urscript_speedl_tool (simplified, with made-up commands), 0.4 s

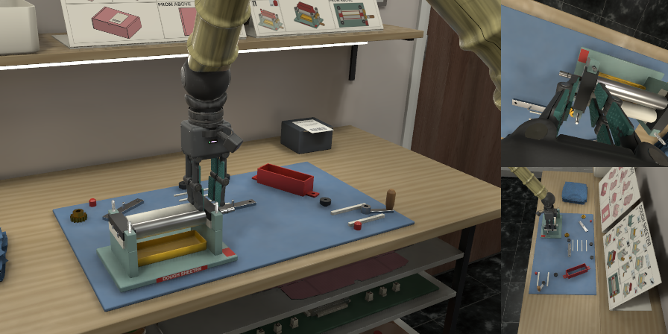R -73 438 962, 0 100 0, -87 0 -50, 31. Base. Camera 562, 1 37 93, 100 -3 0

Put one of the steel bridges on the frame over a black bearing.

speedl(in_tool([0.001, 0.000, -0.013, 0.00, 0.00, 0.00]), a=5)
rq_move(185)
set_base([0.000, 0.000, 0.000])
